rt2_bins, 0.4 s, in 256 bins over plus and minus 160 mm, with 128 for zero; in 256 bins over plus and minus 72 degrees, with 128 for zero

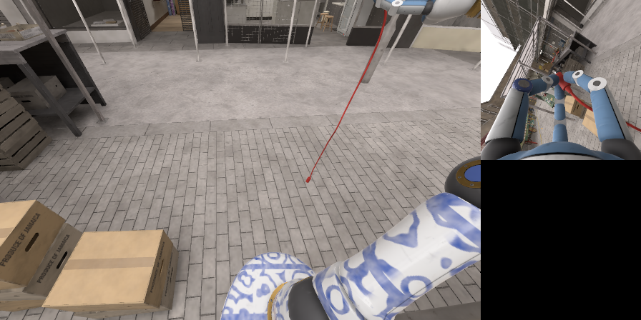R 542 -146 744, 62 78 1, 0 1 -100, 11, tips 0 -12 145, 15 5 147, -13 5 146. Base. Head 0 46. Camera 22 151 774, 70 0 -72, 0 -100 0

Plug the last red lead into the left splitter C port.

0 128 128 128 128 128 128 255 128 128 128 128 128 128 128 128 128 63 122 128 128 128
